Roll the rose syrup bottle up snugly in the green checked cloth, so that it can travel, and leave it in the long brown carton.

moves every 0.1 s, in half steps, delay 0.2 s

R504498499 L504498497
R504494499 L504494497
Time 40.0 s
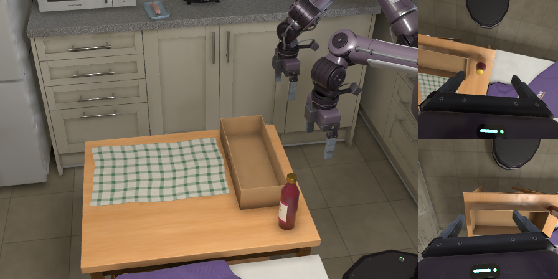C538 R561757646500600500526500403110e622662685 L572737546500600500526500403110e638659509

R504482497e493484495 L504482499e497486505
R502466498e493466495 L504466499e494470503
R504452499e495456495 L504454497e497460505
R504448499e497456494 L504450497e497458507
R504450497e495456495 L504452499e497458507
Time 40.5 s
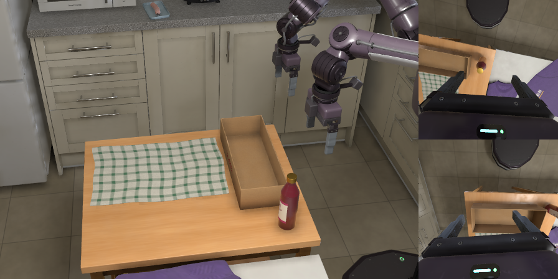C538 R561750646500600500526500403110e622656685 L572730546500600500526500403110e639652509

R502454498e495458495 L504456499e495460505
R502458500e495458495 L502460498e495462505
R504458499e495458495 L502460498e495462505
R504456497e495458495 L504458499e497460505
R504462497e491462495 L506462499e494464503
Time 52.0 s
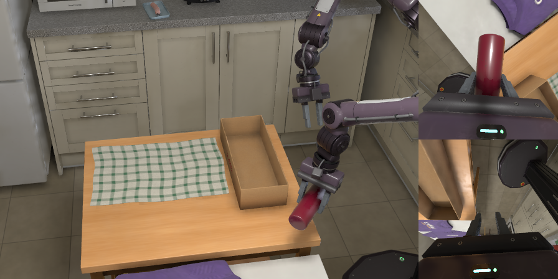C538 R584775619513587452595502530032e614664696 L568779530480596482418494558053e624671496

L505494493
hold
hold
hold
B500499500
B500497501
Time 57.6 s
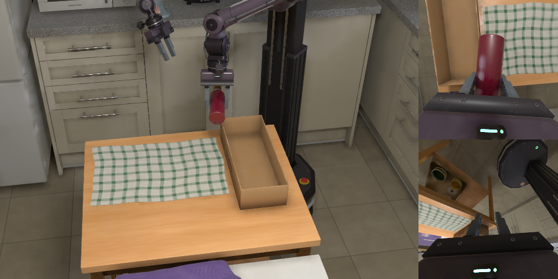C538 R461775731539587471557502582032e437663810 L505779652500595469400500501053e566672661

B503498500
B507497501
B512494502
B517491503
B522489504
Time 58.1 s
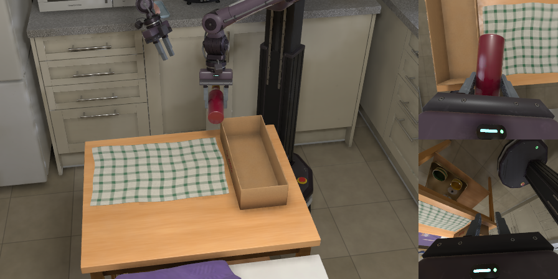C538 R459774730539587471556503583032e434663808 L504779651500595469400500500053e563672660

B527487505
B531484506
B534482507
B538481507
B541480507
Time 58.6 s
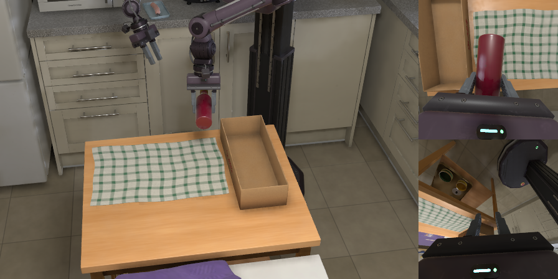C538 R445775721540587471555502584032e417663798 L491779643501595469400500499053e550672652

B543479508
B546477509
B548476509
B549476509
B550476509
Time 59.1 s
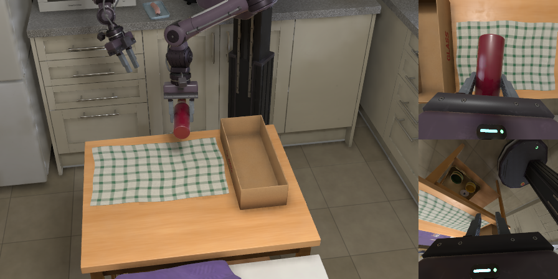C538 R424775705541587473552502585032e392663781 L472779628501595469400500496053e530672639

B550475509
B549475509
B549476509
B548476509
B546477509
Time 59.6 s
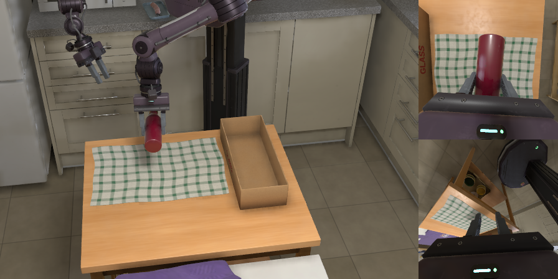C538 R399775686542587474549502587032e365663761 L449779611503595469400500492053e507672624

B544478508
B541479507
B538481507
B535483507
B531485506
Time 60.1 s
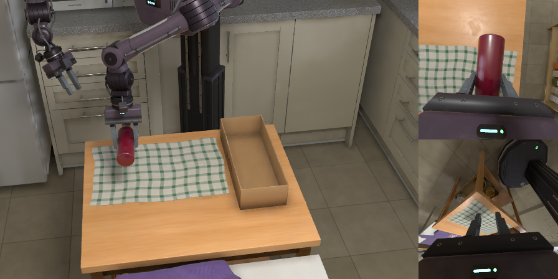C538 R377775668543587476546502589032e342663743 L430779595504595469401500489053e488672610

B526486505
B522489504
B518491503
B513494502
B508496502
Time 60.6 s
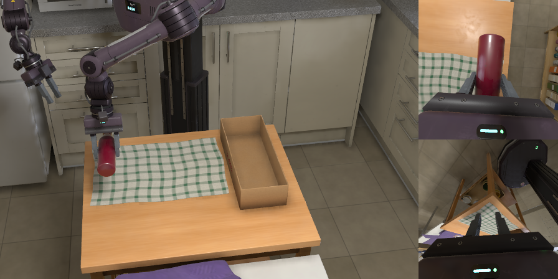C538 R364775657543587476544502590032e329663732 L419779584504595469401500487053e477672602

hold
hold
hold
hold
hold
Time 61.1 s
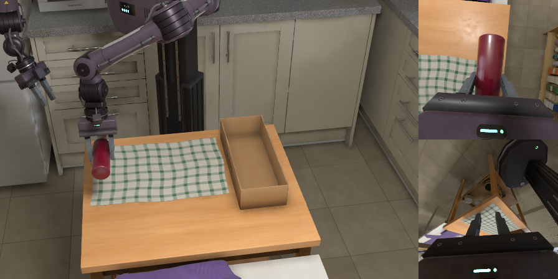C538 R362775655543587477544502590032e327663730 L417779583504595469401500486053e476672600

hold
hold
R501498504
R497496507498500502500
R489496508499502504500
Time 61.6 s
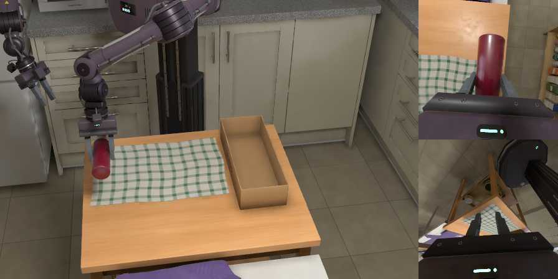C538 R362775655543587477544502590032e327663729 L417779582504595469401500487053e476672601

R481496509497504505500
R477496510497504505500
R474496512497502505500
R470498515497502507500
R470498517495504507500
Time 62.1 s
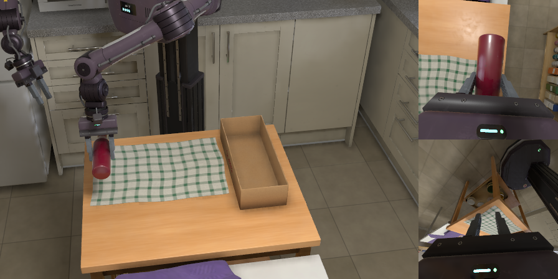C538 R357774657540588474546506589032e327664736 L417779583504595469401500486053e476672601

R471498519495504507500
R471498521495504505500
R475500520495504505500
R479504522495502505500
R487506518493500505500e505522530
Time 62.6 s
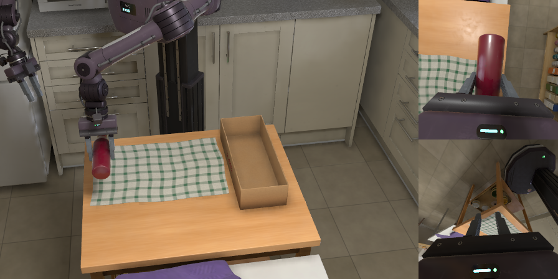C538 R348775661534588468548512587032e329668746 L417779583504595469401500487053e476672600

R494508515492498503500e505534530
R504510514492496501500e505540530
R514512510492494499500e505550530
R523514504492492499500e504554524
R534516499490488500500e505560517
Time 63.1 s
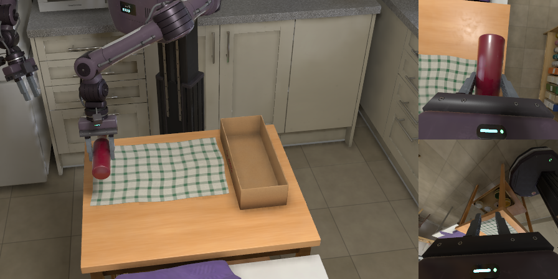C538 R345777664533587463547519586032e330674753 L417779583504595469401500487053e476672601

R547516488489484498500e504570512
R556514483489480498500
R565512477489476498500e505586495
R570506468486472500500e498556476
R581508463484466501500e494556461
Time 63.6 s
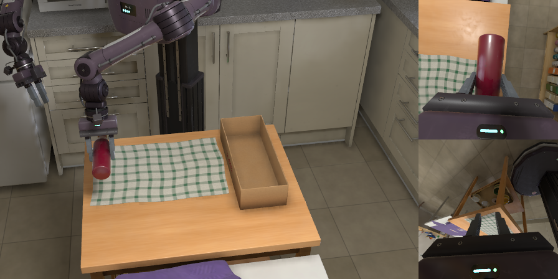C538 R356783661540582460534527590032e331694757 L417779583504595469401500487053e476672601

R585504464486464500500e494558452
R586498466486462502500e495552446
R586494468485458506500e494544438
R585492472485456508500e493536432
R581492477485454510500e496532424
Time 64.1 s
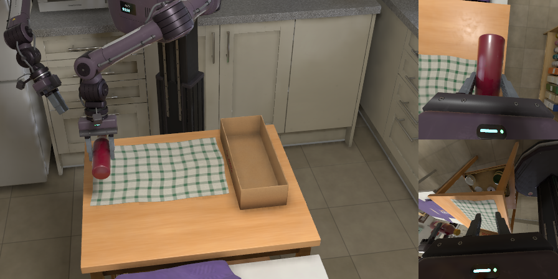C538 R378784651552578465503540592032e330707744 L417779582504595469401500486053e476672601

R574492480486452512500e495520420
R566492485486450514500e495508418
R556494493487450518500e497498417
R546496497487450520500e499490419
R536496500487452522500e501482421
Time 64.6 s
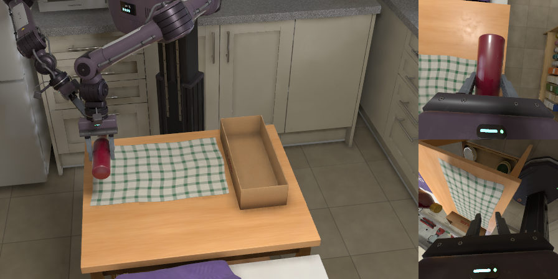C538 R398782645556580480457549576032e328711724 L417779582504595469401500486053e476672601

R525498504488454524500e502474427
R513502506490454524500e505468428
R503502506492456526500e507464430
R492502503492460528500e510462436
R484502503492462528500e511460444
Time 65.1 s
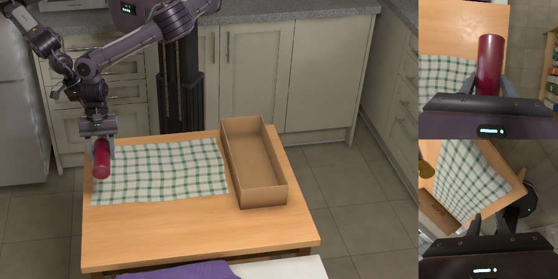C538 R404783645543590493419542542032e329703704 L417779583504595469401500487053e476672601

R478500504494464525500e512456449
R474498502496468525500e513462455
R472498502498472525500e514462459
R470498501498474523500e515466465
R469496499497478521500e510466474
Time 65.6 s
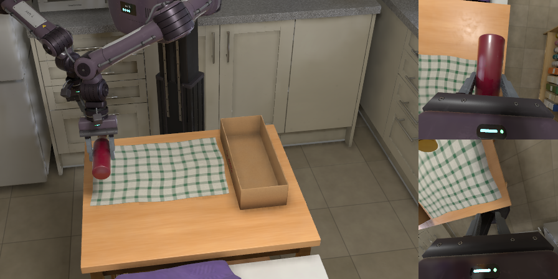C538 R398783646520598499402520509032e332692691 L417779582504595469401500487053e476672601

R473496498499482516500e512472476
R478494500500486514500e513476478
R480494499498488512500e510478484
R486496502500492510500
R492496501499496506500
